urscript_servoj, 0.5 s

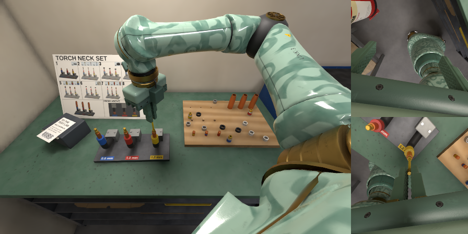R joints 116 47 -97 116 138 -110 88, 443 -199 213, 0 -1 -100, 26 -97 1, 7. L joints 144 65 -109 123 157 -121 98, 383 290 298, 0 0 -100, 0 -100 0, 110. Torso joints 275. Base. Head -40 44. Camera 155 -53 514, 55 -46 -69, -64 -77 0
servoj([2.0304, 0.8280, -1.6896, 2.0200, 2.4009, -1.9259, 1.5437]) # right
rq_move(238) # right
servoj([2.5077, 1.1311, -1.9095, 2.1399, 2.7471, -2.1084, 1.7088]) # left
rq_move(0) # left
set_torso([0.275])
set_base([0.000, 0.000, 0.0000])
set_head([-0.6979, 0.7662])

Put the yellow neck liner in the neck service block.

servoj([1.9442, 0.8350, -1.6996, 2.0420, 2.2842, -1.8642, 1.5289]) # right
rq_move(255) # right
